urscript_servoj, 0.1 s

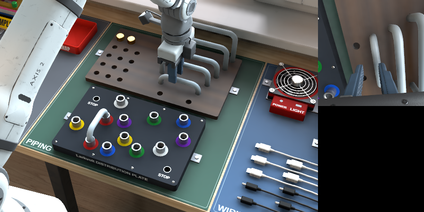R joints 19 49 90 0 41 -98, 626 -195 60, 0 0 -100, 98 -19 0, 25. Torso joints 495. Camera -251 -409 939, 64 19 -74, 27 -96 -1
servoj([0.3331, 0.8528, 1.5702, 0.0017, 0.7176, -1.7134])
rq_move(196)
set_torso([0.495])

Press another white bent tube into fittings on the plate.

servoj([0.3393, 0.8777, 1.5217, 0.0006, 0.7377, -1.7902])
